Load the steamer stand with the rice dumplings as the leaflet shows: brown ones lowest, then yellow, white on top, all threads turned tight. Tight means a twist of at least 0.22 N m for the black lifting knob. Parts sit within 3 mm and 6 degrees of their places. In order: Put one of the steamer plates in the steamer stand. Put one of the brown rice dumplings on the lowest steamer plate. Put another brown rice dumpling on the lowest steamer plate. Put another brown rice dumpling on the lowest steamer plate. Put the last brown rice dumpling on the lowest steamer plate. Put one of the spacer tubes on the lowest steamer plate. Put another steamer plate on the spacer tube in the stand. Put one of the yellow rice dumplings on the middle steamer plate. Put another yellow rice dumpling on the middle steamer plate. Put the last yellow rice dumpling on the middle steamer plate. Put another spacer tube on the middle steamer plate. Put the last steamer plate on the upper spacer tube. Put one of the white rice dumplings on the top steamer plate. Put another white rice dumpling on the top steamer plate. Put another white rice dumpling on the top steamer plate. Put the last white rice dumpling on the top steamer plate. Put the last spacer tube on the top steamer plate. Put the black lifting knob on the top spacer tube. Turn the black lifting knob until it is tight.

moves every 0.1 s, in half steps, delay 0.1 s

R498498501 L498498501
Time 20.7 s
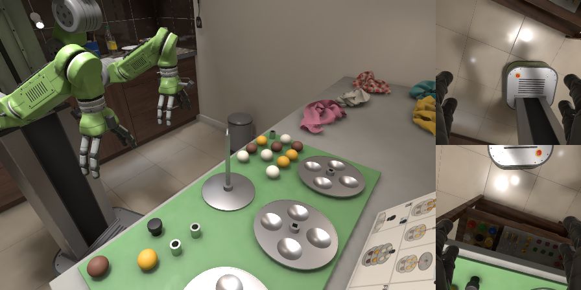C533 R420594385500600500537500593126t518426647i518574647m482574647r482426647e348559387 L455594453500600500463500407126t518574647i518426647m482426647r482574647e387559476

R498494501 L498494501
R498482501e500484500 L498482501e500484500
R498466501e500468500 L498466501e500468500
R498450501e500458500 L498450501e502458499
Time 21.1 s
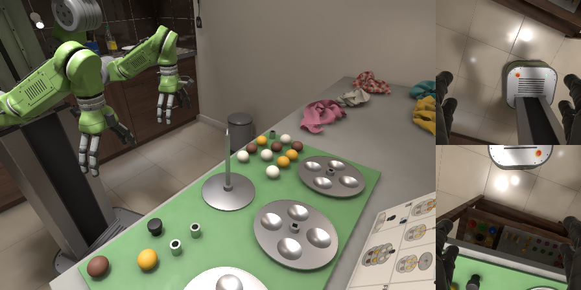C533 R420592385500600500537500593126t518426647i518574647m482574647r482426647e349558387 L455592453500600500463500407126t518574647i518426647m482426647r482574647e387558476

R496448500e498456501 L496448502e502456499
R496450500e498456501 L497450499e500454500
R498454501e500456500 L497452499e500454500
R498452501e500456500 L498452501e500454500
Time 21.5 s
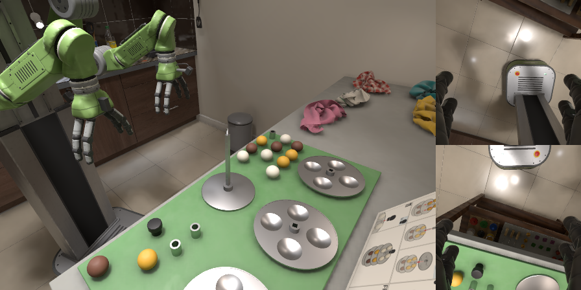C533 R420581385500600500537500593126t518426647i518574647m482574647r482426647e348548387 L455581453500600500463500407126t518574647i518426647m482426647r482574647e387548476

R498456501e500456500 L498458501e498456501
R498468501e500466500 L498470501e498466501
Re500484500 Le498484501
hold
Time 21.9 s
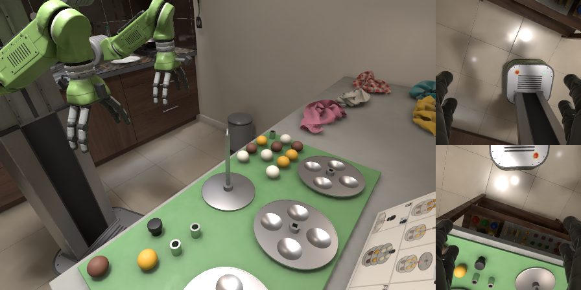C533 R420574385500600500537500593126t518426647i518574647m482574647r482426647e349539387 L455574453500600500463500407126t518574647i518426647m482426647r482574647e387539476

hold
hold
hold
B503503496
B510510487
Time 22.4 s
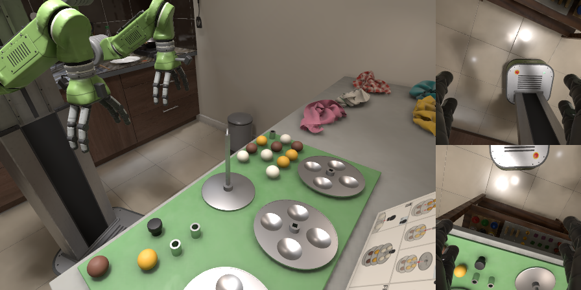C533 R420574385500600500537500593126t518426647i518574647m482574647r482426647e349539387 L455574453500600500463500407126t518574647i518426647m482426647r482574647e387539476

B520519475
B530528463
B538535453
B543539446
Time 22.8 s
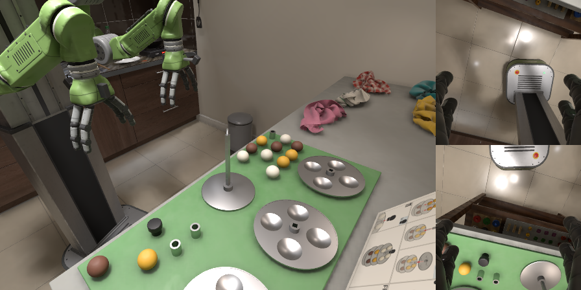C533 R426573383501600500545500589126t518426647i518574647m482574647r482426647e355539390 L466573448501600500455500411126t518574647i518426647m482426647r482574647e399539477

B547542443
B547542442
B544540445
B539535451
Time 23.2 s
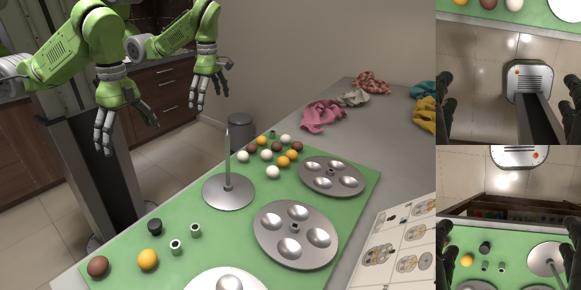C533 R442574378499600500559500581126t518426647i518574647m482574647r482426647e371539397 L493574436499600500441500419126t518574647i518426647m482426647r482574647e428539475

L490494498 B533530459
B524522470
B513513483
hold
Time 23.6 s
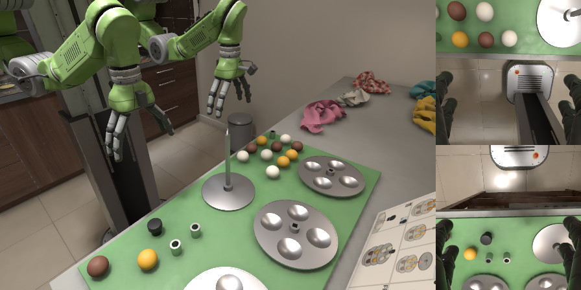C533 R451574373499600500567500574126t518426647i518574647m482574647r482426647e383539400 L507574424499600500432500426126t518574647i518426647m482426647r482574647e449538470

hold
hold
hold
hold
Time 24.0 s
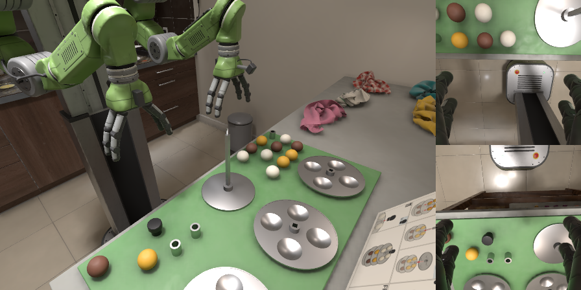C533 R449574373500600500568500574126t518426647i518574647m482574647r482426647e383539401 L505573424500600500432500427126t518574647i518426647m482426647r482574647e451538470

hold
hold
hold
hold
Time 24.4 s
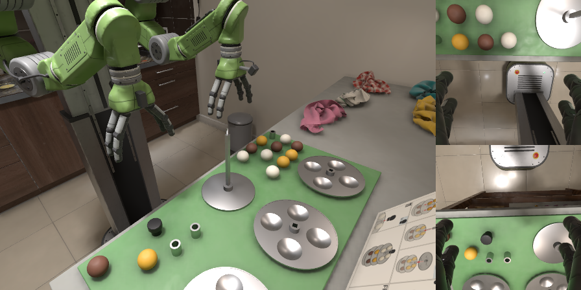C533 R451574373500600500568500574126t518426647i518574647m482574647r482426647e384539400 L507574424500600500432500427126t518574647i518426647m482426647r482574647e451538470

hold
R503498497499494498500t500502500i500498500m500498500r500502500 L496500500500506500500t500498500i500502500m500502500r500498500
R513498490499488498500t500508500i500492500m500492500r500508500 L499502498500512500500t500492500i500508500m500508500r500492500
R522496484497478497500t500512500i500488500m500488500r500512500 L503506497501524502500t500488500i500512500m500512500r500488500
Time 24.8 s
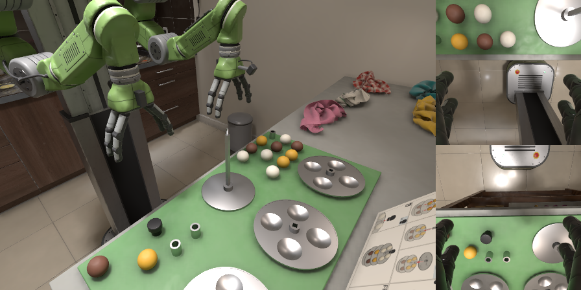C533 R451574372501600500565500576126t518428647i518572647m482572647r482428647e384539400 L506574424500600500430500429126t518573647i518428647m482428647r482572647e451538470

R528496479497466497500t500511500i500489500m500489500r500511500 L502508495503538501500t500489500i500511500m500511500r500489500
R532494473495452493500t500508499i500489499m500489499r500511499 L501510493503550501500t500492500i500511500m500511500r500489500
R533494471496442491500t500506500i500489500m500489500r500511500 L500508494503560501500t500494500i500511500m500511500r500489500
R533494471497438488500t500505500i500489500m500489500r500511500 L498510494503566501500t500495500i500511500m500511500r500489500
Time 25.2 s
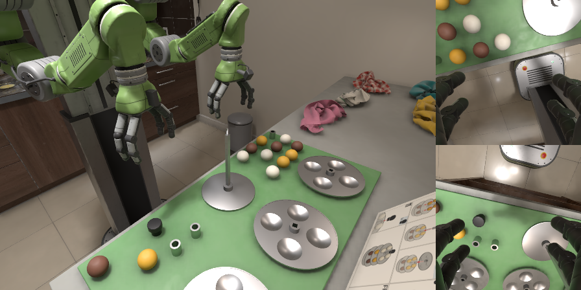C533 R458573367504600498542500591099t518441647i518557647m482557647r482443647e390541398 L507576423499600502412500452100t518559647i518442647m482442647r482558647e452540469

R534494473497436488500t500506500i500488500m500488500r500512500e527508482 L500510494503568501500t500495500i500511500m500511500r500489500
R534492473497434488500t500507500i500489500m500489500r500511500e525498481 L500508494503568501500t500493500i500511500m500511500r500489500
R536492472499434487500t500508500i500489500m500489500r500512500e524492479 L500508494504568500500t500492500i500511500m500511500r500489500
R535494470500436489500t500509500i500488500m500488500r500512500e525488477 L500508494504568498500t500491500i500512500m500512500r500488500
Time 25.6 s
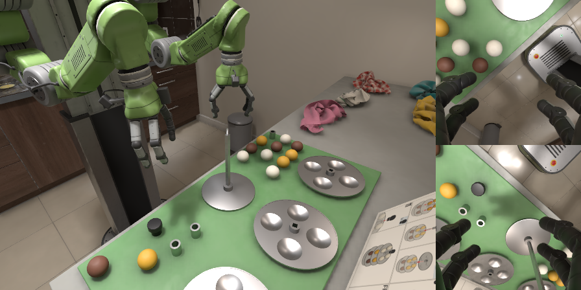C533 R465572361512599501495499600078t518449647i518543647m482543647r482457647e396543394 L507578421500600504400500500079t518551647i518456647m482456647r482544647e454541467

R535494470500438489500t500509500i500488500m500488500r500512500e528482473 L500508494504570498500t500491500i500512500m500512500r500488500
R534492473502446490500t500509500i500488500m500488500r500511500e528480473 L500506494504570498500t500491500i500512500m500512500r500488500
R531492476503458492500t500510500i500495500m500495500r500505500e526478474 L498506494504568498500t500491500i500505500m500505500r500495500
R523494482502472495500t500512500i500495500m500495500r500505500 L500504494504568498500t500489500i500505500m500505500r500495500
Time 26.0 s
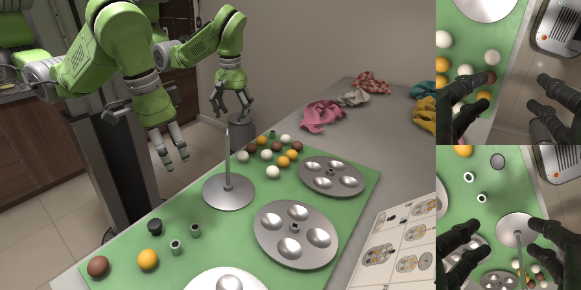C533 R473571355516598509455499589053t518461647i518530647m482530647r482470647e402539388 L508580420504600507413500549054t518540647i518470647m482470647r482530647e454544466

R514496487500484496500t500508500i500499500m500499500r500501500 L500502494501568497500t500488500e496506502
R504496494498492496500t500507499i500486497m500486497r500514497 L500500494501570497500t500493499i500514497m500514497r500486497
R498498501t500502500i500499500m500499500r500501500 L498496494503570497500t500498500i500502500m500502500r500498500e497502503
Rt500505499i500494499m500494499r500506499 L498492496503570497500t500498500e495496504
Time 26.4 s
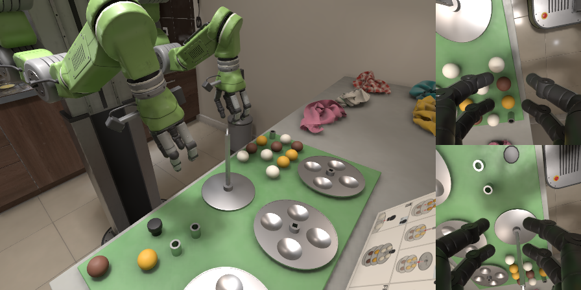C533 R476570352517598512445500583035t518471646i518522646m482522646r482478646e405537385 L508580418508600505448500585034t518528647i518478646m482478646r482522646e453546467

Rt500502500i500505501m500505501r500495501 L499490498500568496500i500495501m500495501r500505501e494496507
L499490498500568496500e495502509
L499490498500570496500e494504507
L499490498500570496500e494502507
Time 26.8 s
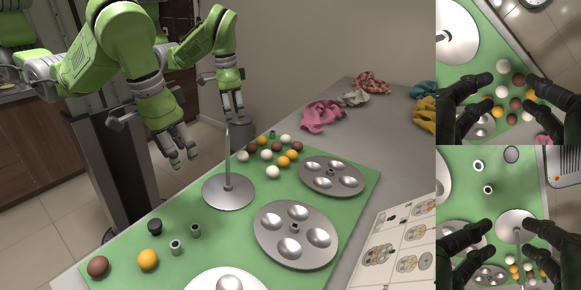C533 R476570353518598511445500584035t518474646i518525646m482525646r482475646e405537385 L508579417513599501495500600036t518526647i518474647m482474647r482526647e451546468

L500490500498570496500e492502508
L498490501498570496500e494500507
L498488501498570496500
L499488503498568496500
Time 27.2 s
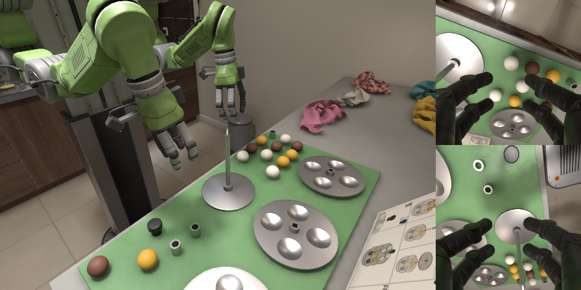C533 R476570352518598511445500584036t518474646i518526647m482526647r482474647e405537385 L509577416514599493545500589037t518526647i518474647m482474647r482526647e450546470

L498488501498568496500e503500501
L500486500499570498500e504496500
L500486500497570499500e509498496
L500486500497568497500e511500495
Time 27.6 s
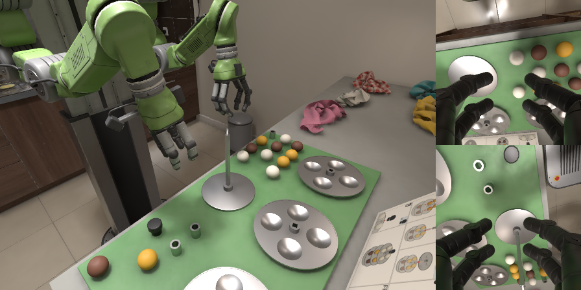C533 R476570352518598511445500584036t518474646i518526647m482526647r482474647e405537385 L509574416510598485583500556037t518526647i518474647m482474647r482526647e450547471

Re502502499 L500486500497564497500e507488497
L500486500497554499500
L498488501498544501500
L498490501497530499500
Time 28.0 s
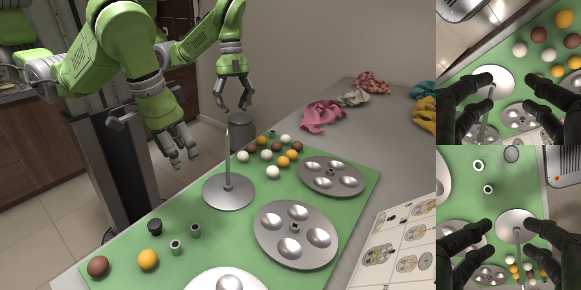C533 R476570353518598511445500584036t518474646i518526647m482526647r482474647e405537385 L509571416503598480599500516037t518526647i518474647m482474647r482526647e452545470

L498494501499518498500
L498498501500508500500
hold
hold
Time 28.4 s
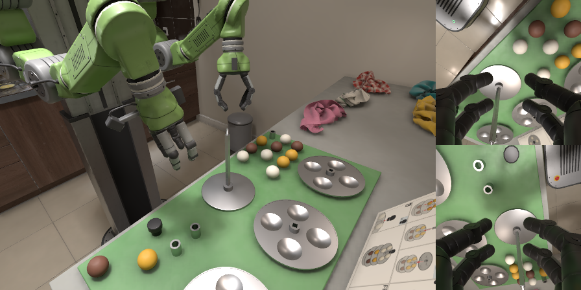C533 R476570353518598511445500584036t518474646i518526647m482526647r482474647e405537385 L509570416501598479600500504037t518526647i518474647m482474647r482526647e453544470

hold
hold
L496498502
R496498502
L497496503
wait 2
L498500501
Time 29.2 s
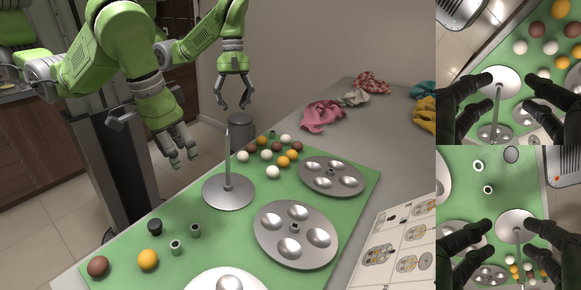C533 R476570353518598511445500584036t518474646i518526647m482526647r482474647e405537385 L509570416501598479600500504037t518526647i518474647m482474647r482526647e453543470

R503500501t500501500i500497499m500497499r500503499 L501502502
R511504500502504499500t500505499i500492498m500492498r500508498 L508508503502496499500
R523510497501508497500t500501500i500498500m500498500r500502500 L523518508502490499500
R539518494502514495500i500502501m500502501r500498501 L539530514504482500500
R557526491505522491500t500498501 L555540518507472501500e524508490
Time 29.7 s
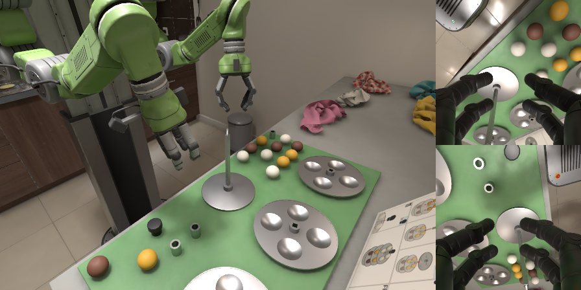C533 R479571352518598512447500585028t518477646i518521645m482521645r482479645e407538384 L511572417501598480600500508037t518526647i518474647m482474647r482526647e454545469

R575534488507530486500 L570552522512460502500
R586540488506540482500 L578562526512450503500
R590542488504546479500i500501500m500501500r500499500 L583564528512442503500
R592544487504550474500 L583564528512442503500
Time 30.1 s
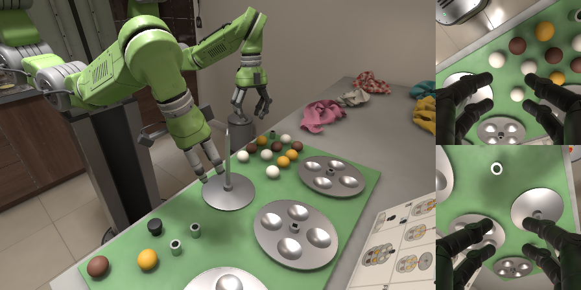C533 R494578350528595511466499594034t518475647i518525647m482525647r482475647e413542381 L525583421503599488594501534037t518526647i518474647m482474647r482526647e461547466

R592542487502552473500 L582564529513444505500
R593542489499554472500 L574560525510454504500
R593542489497554473500 L559552521507466501500
R590544488495550474500 L539540514504478500500
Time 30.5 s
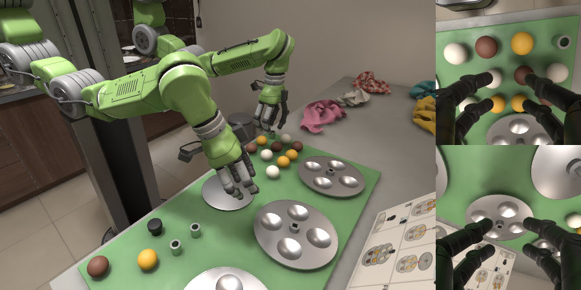C533 R514588346545589500502499600035t518475647i518525647m482525647r482475647e419546382 L542597427500600498574501567037t518526647i518474647m482474647r482526647e474548461

R587542489493544477500 L518528507
R577540492494534481500 L505516502501496497500
R562534493494526485500
R539530494496516491500 L496500500
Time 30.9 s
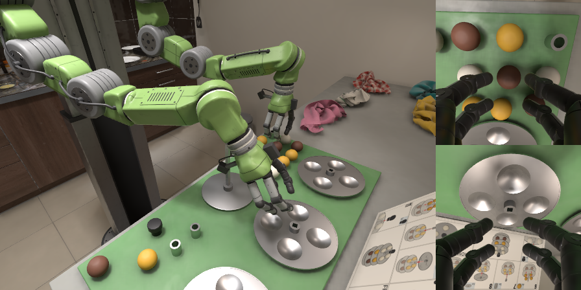C533 R534597343554582481533500594035t518475647i518525647m482526647r482475647e427546384 L548604429499600500567500574037t518526647i518474647m482474647r482526647e478549460

R519522499498508494500
R504514500498504496500
R498506501
hold
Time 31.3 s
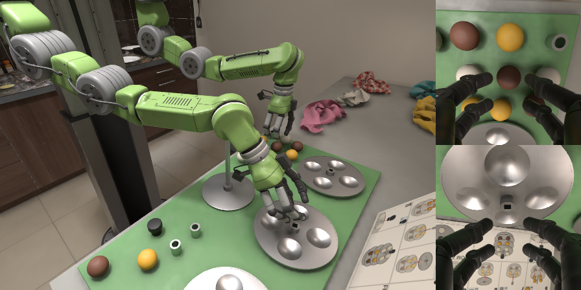C533 R540602342556579475540500592035t518475647i518525647m482526647r482475647e432544384 L548604429500600500567500574037t518526647i518474647m482474647r482526647e478549461

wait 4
L497498499
hold
hold
L496498500
hold
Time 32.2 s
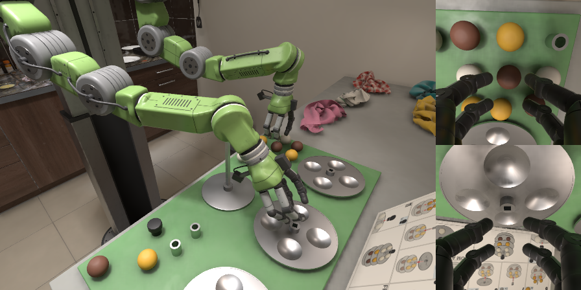C533 R540603342556579475540500591035t518475647i518525647m482526647r482475647e432545384 L548604429500600500567500574037t518526647i518474647m482474647r482526647e478549460

R497500499
R503510497
R508524494
R514536492
R514540492
